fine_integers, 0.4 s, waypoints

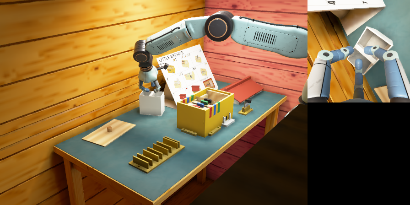R 705 -133 129, 8 -52 -85, -13 84 -53, 26, tips 0 -21 146, 18 11 147, -18 11 146. Base. Camera 98 1192 663, 38 -84 -39, -92 -40 -3
70468,-13263,12884,-2253,29681,-8510,2630,0,-2101,14629,1815,1089,14651,-1835,1078,14639,0,0,0

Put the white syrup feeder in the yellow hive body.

70566,-13221,10446,-2244,29628,-8628,2642,0,-2100,14633,1826,1088,14659,-1883,1102,14638,-3,-2,0
